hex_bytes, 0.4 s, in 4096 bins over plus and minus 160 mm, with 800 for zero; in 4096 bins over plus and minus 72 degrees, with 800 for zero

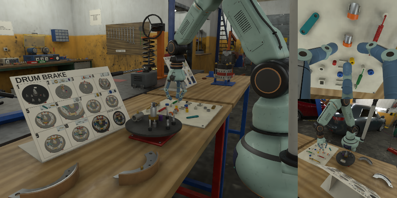R 139 267 1060, 0 100 0, -63 0 77, 40, tips 0 -28 147, 24 14 147, -24 14 147. Base. Camera 355, 0 25 97, 100 1 0

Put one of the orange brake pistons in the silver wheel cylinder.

72487B9A17FE7FD8FBB92800800800800800800800800800800800800
